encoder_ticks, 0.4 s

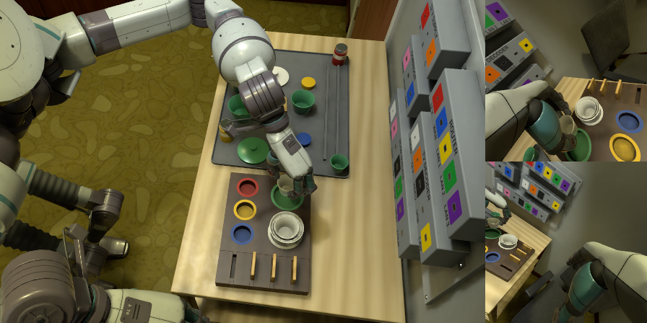R joints 44 104 19 127 -87 74 -138, 576 -395 321, 0 0 -100, 100 0 0, 119, tips 21 -14 152, 30 130 154, 6 130 155. L joints 125 38 -80 107 72 -68 34, 768 4 151, -1 0 -100, -80 60 1, 42, tips 22 -24 153, 33 -84 154, 9 -89 154. Torso joints 283. Base. Camera 727 -524 1060, -7 54 -84, 99 12 -1
2544,3228,2259,3492,1055,2887,479,119,21,-14,152,30,130,154,6,130,155,3468,2485,1132,3261,2870,1278,2435,42,22,-24,153,33,-84,154,9,-89,154,283,0,0,2048

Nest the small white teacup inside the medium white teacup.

2544,3229,2260,3492,1056,2887,480,119,21,-14,152,30,130,154,6,130,155,3452,2391,1111,3217,2814,1294,2483,27,22,-34,151,33,-81,154,9,-83,153,282,0,0,2048
